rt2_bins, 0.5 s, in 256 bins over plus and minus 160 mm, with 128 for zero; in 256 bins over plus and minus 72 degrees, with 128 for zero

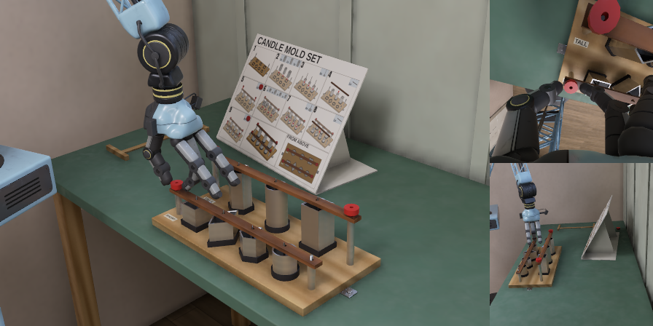R 372 -254 102, 0 0 -100, -7 -100 0, 30, tips 0 -28 176, 30 125 157, 0 26 178, -30 124 157. Base. Camera -624 -1020 719, 77 47 -43, 50 -87 -5

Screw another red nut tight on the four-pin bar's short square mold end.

0 128 128 128 128 127 122 242 128 134 126 128 123 132 128 118 124 128 125 131 128 128 128
